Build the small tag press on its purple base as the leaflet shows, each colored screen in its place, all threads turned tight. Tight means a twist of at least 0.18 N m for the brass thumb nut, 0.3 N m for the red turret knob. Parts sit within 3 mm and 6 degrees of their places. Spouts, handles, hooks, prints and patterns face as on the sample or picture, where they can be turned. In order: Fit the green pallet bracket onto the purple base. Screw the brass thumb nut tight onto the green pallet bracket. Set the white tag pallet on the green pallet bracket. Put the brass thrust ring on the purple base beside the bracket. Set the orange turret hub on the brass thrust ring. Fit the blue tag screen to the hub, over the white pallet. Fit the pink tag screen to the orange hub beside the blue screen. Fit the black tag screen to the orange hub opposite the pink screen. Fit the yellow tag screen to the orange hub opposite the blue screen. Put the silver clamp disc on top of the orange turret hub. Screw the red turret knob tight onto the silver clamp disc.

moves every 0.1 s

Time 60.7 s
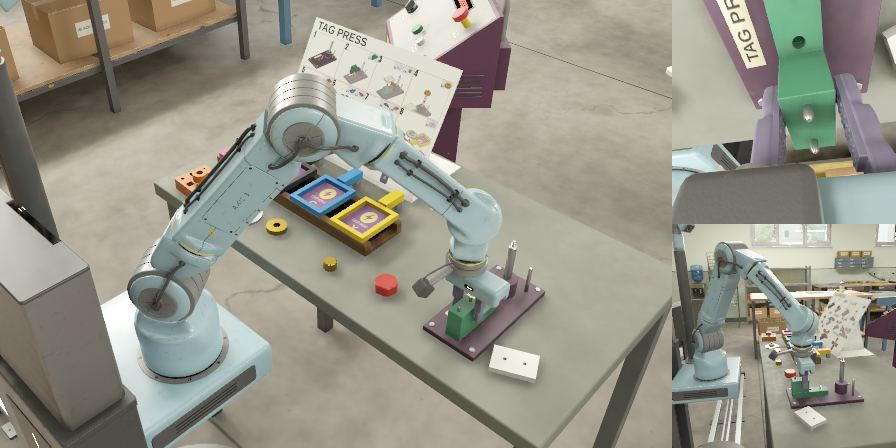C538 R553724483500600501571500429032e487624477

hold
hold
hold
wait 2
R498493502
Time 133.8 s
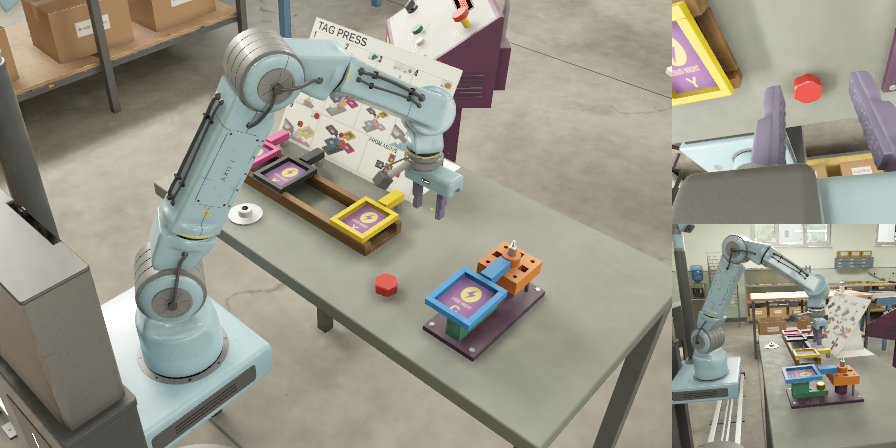C538 R538704530500600499571499430041e472616497

R466504542
R466504542
R467505542
R467505542
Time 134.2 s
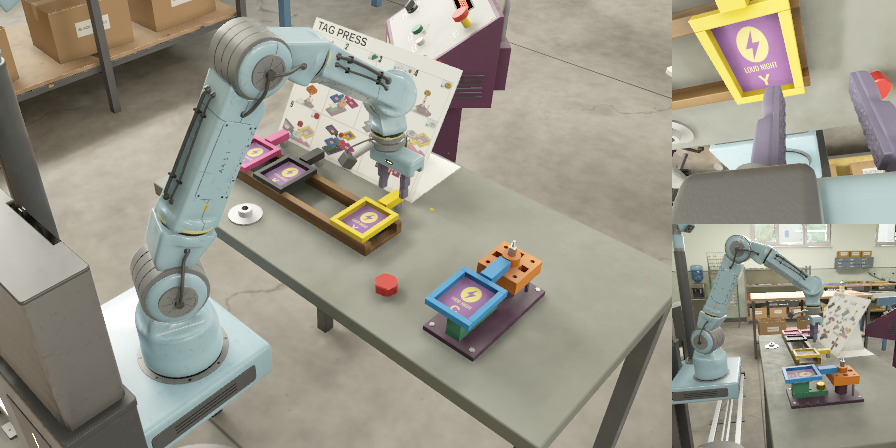C538 R521706551500600499571499430041e467615504

R467504542
R467504542
R467504543
R467504542
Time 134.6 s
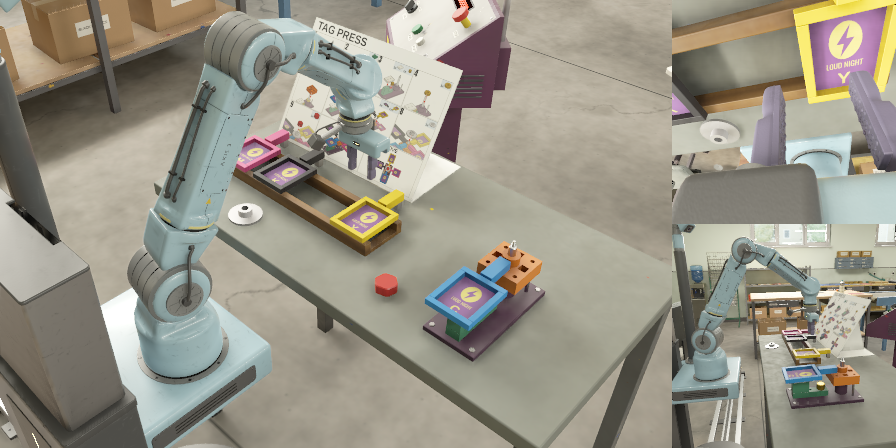C538 R507708570500600499571499430041e464616512

R467504542
R466505542
R467505542
R467504542
